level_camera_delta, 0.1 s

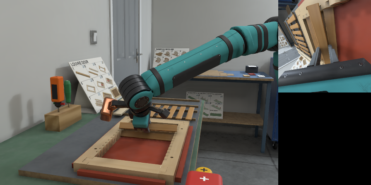R 29 318 946, 18 71 68, -15 70 -69, 25. Camera 387, 0 20 98, 100 0 0

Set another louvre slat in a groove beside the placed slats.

R500503497500500500475
